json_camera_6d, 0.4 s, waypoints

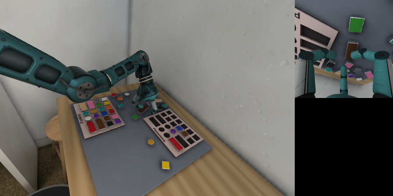R 0 48 695, -2 70 71, -54 -61 59, 39, tips 0 -28 137, 24 14 137, -24 14 137. Base. Camera 476, 12 -81 -58
{"arm": {"position": [0.000, 0.048, 0.695], "rotation": [-0.845, 0.370, -0.387, -0.535, -0.606, 0.589], "gripper": 0.039, "thumb": [0.000, -0.028, 0.137], "index": [0.024, 0.014, 0.137], "middle": [-0.024, 0.014, 0.137]}, "base": [0.000, 0.000, 0.000]}

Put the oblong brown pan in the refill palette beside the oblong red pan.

{"arm": {"position": [-0.014, 0.041, 0.708], "rotation": [-0.902, 0.315, -0.296, -0.432, -0.653, 0.622], "gripper": 0.040, "thumb": [0.000, -0.028, 0.137], "index": [0.024, 0.015, 0.137], "middle": [-0.024, 0.014, 0.137]}, "base": [0.000, 0.000, 0.000]}
